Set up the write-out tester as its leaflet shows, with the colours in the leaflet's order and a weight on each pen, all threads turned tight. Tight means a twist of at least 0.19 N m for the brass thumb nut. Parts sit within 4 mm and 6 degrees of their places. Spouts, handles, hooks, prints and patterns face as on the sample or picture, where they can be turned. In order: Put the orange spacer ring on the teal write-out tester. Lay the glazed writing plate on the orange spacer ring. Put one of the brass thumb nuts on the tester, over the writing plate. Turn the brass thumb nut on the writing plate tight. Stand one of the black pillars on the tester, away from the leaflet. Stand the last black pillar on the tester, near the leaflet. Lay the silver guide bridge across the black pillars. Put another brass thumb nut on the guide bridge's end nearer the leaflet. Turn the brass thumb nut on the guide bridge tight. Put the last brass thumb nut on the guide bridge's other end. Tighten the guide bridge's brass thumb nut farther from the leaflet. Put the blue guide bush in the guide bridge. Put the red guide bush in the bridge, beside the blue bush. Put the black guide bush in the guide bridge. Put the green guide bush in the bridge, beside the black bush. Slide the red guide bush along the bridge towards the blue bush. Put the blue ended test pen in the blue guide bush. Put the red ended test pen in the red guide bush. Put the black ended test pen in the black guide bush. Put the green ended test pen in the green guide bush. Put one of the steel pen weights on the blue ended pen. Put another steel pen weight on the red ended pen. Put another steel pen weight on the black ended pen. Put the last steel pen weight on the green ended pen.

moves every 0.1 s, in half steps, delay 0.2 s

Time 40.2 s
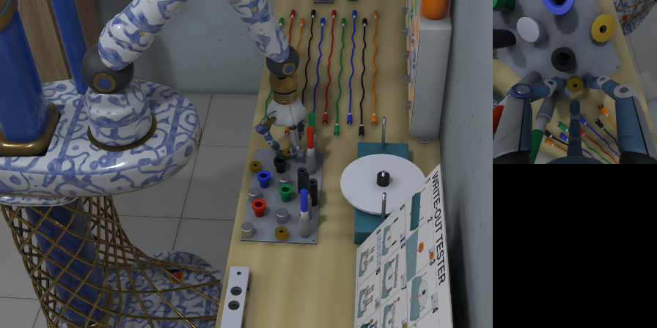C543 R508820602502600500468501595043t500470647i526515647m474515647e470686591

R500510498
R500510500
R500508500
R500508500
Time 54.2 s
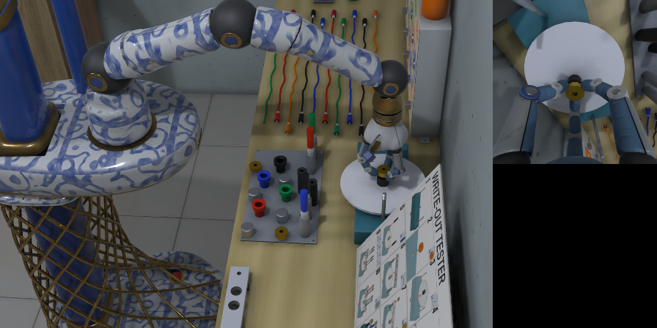C543 R559805561501600500452500588024t500480646i517510647m482510647e485710568

R500500500500612500500
R500498500500612500500t500509496i487495494m512492494
R500498500500612500500t500510496i485494493m513491493
R500498500500614500500m513490493
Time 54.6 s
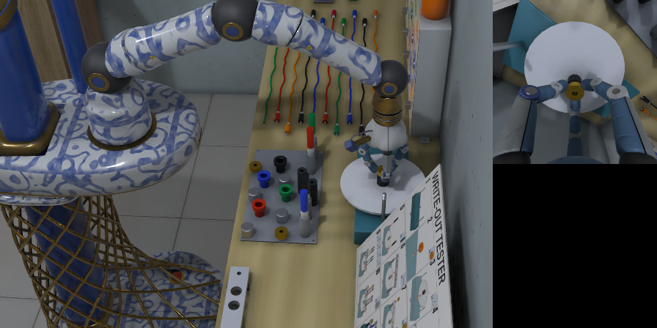C543 R559805561501600500523500597024t500480646i518509647m483511647e486709574

R500498500500614500500
R500498500500612500500
R500498498500612500500
R500498498500614500500
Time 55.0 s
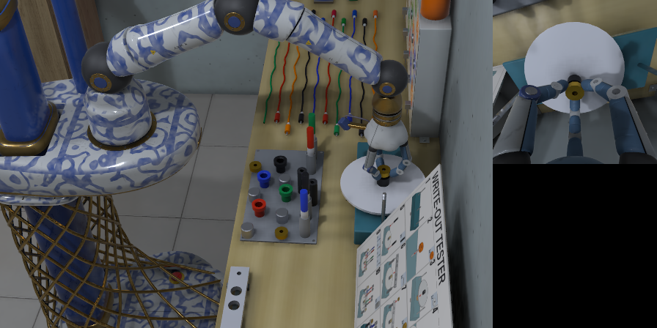C543 R559805561501600500588499548024t500480646i518509647m483510647e487709579

R500498500500614500500
R500498498500614500500
R500498498500612500500
R500498500500612500500
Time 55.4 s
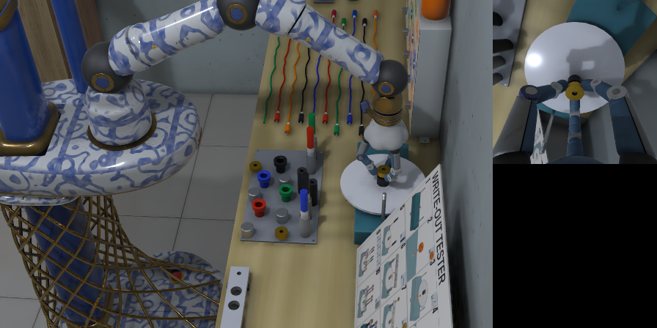C543 R559806561501600500594499467024t500480646i517509647m483510647e488710584

R500498500500614500500
R500498498500614500500
R500498500500612500500
R500498500500612498500e504510528
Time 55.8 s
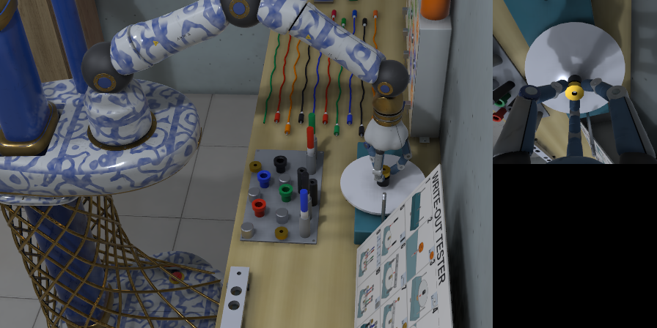C543 R559806561500600500538500408024t500480647i517509646m483509647e489712589

R500498500500614498500
R500498500500614500500
R500498498500612500500
R500496500500586500500t500506498i493497497m507496497
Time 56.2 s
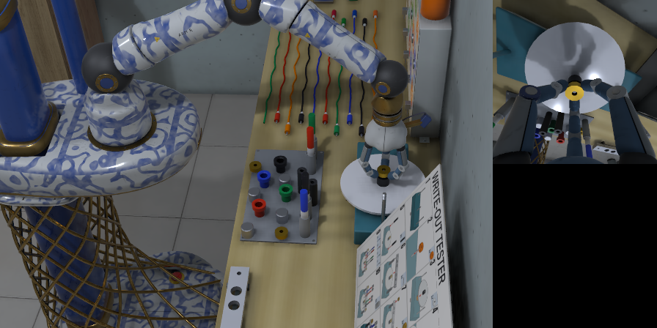C543 R559806561501600500457501410024t500480647i517510646m482509647e490715594

R500496500500540500500t500501500i501500500m501500500
Rt500499500i501500500m499500500
R500496500498496500500t500498500i501501500m499500500
R500498500t500498499i501501499m499500499
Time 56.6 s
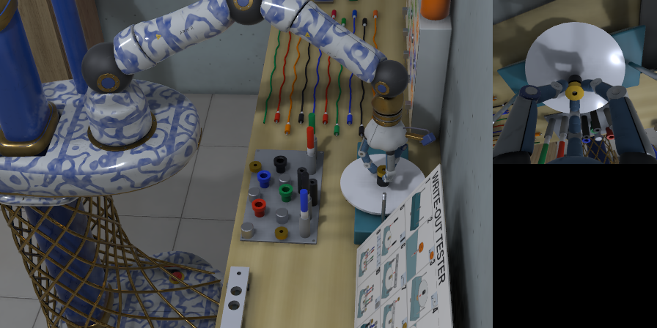C543 R559805561501600501420501441026t500479647i518510647m481511648e491715595

R498500500500498500500t500497499i502501499m498501499
Rt500496500i504502500m496503499
hold
R500500500m498502500
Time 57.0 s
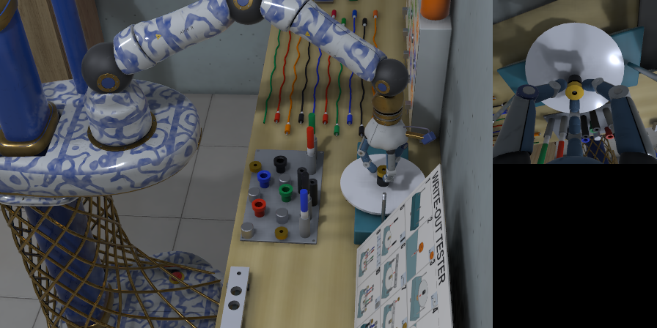C543 R559805561501600500421501439031t500476646i520511646m479511647e491715596

R500500500500474500500
R500500498500430500500i501501500
R500500498500400500500
R500498500500390500500
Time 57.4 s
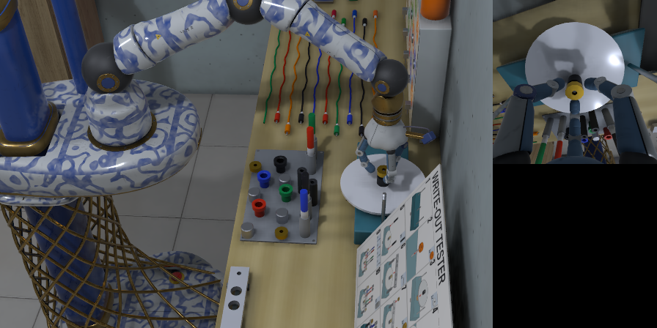C543 R559805561501600500430501428037t500474647i522513647m477514647e490714594

R500498500500388500500
R500500500500386500500
R500500500500386500500e499494484
R500498500500388500500
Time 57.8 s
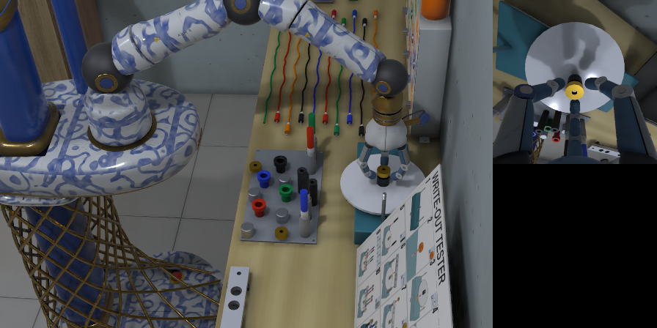C543 R559805561501600500504500400037t500474647i523513647m477514647e489712589

R500500500500388500500
R500500498500388500500
R500500500500388500500
R500498502500388500500
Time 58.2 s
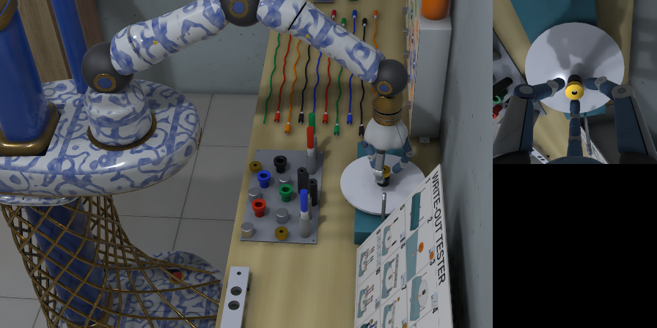C543 R559805561501600500577499436037t500474647i523513647m477514647e488710585

R500498500500388500500
R498500500500388500500
R498500500500388500500
R500500500500386500500
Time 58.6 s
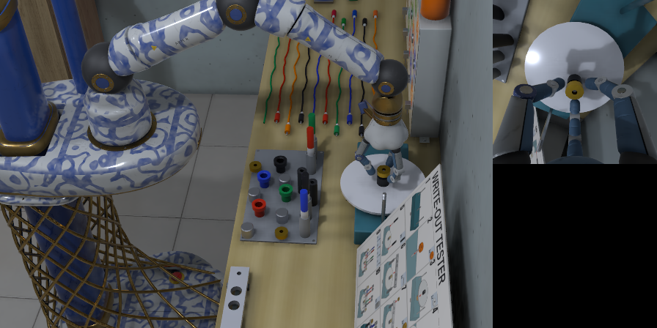C543 R559805561501600500599499514037t500474647i523513647m477514647e487709580

R500500500500386500500
R500500500500388500500
R500500500500388500500
R500500500500388500500
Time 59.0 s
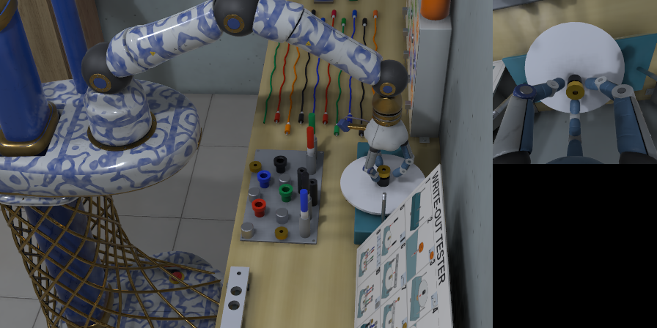C543 R559805561501600500556499583037t500474647i523513647m477514647e486709574

R500500500500388500500
R500498500500388500500
R500500500500414500500t500505500i496498500m505497500
R500502500500458500500
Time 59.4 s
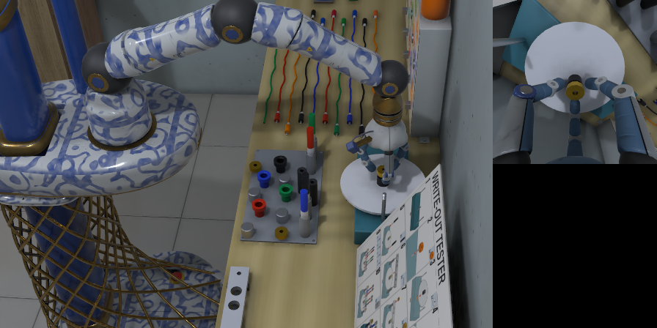C543 R559805561501600500476500597037t500474647i523513647m477514647e485710569

Rt500505500i496497500m505497500
R500500500500502498500t500505500i496497500m505497500
Rt500505500i496497500m505497500
R498500500500502500500t500502499i497499499m503498498
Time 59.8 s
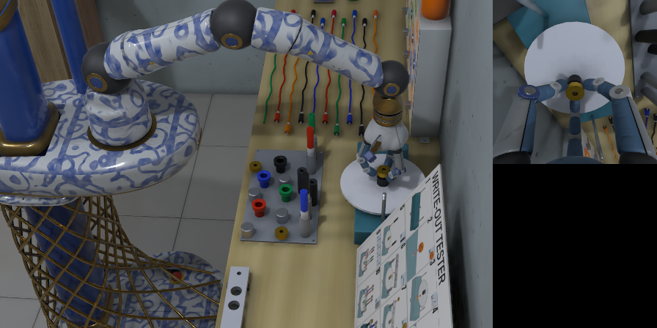C543 R559806561500600500449500586028t500479647i519511647m481511647e485710568

Rt500506497i492496496m508494495
Rt500510495i487493493m513492492
Rt500511495i487493493m514491493
R500498500500526500500m514492493
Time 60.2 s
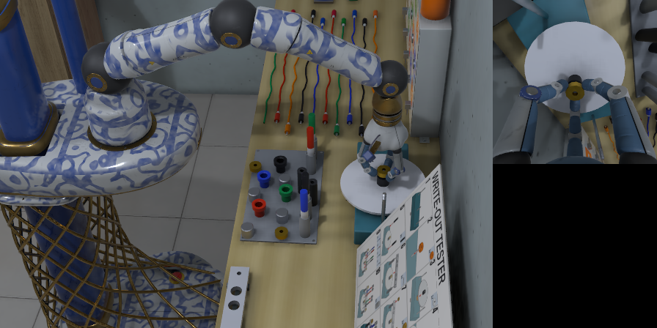C543 R559806561501600500450500587025t500480647i518510646m482510647e485710568

R500498500500570500500e505496523
R500498500500602500500
R500498500500612500500t500509496i489494495m512492494
R500498500500612500500t500511495i487493494m513492493
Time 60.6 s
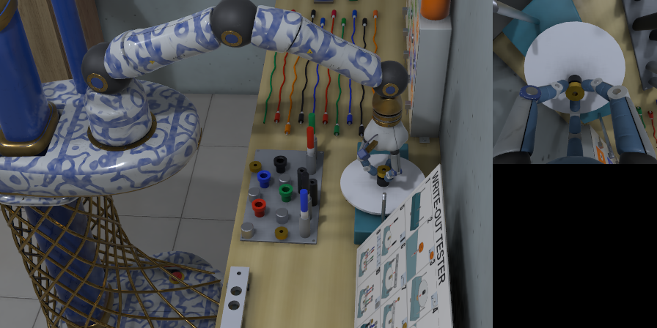C543 R559806561501600500482500598024t500480646i518510646m483510646e486710571

R500498500500612500500
R500498500500614500500
R500498500500614500500m513491493
R500498500500612500500
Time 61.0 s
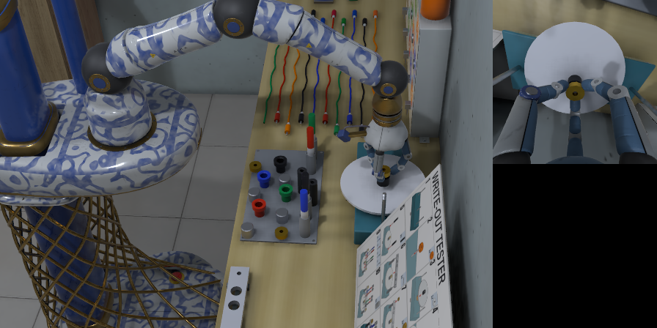C543 R559806561501600500560499580024t500480646i518510646m483510646e487709577

R500498500500612500500
R500498500500614500500
R500498500500614500500
R500498500500612500500
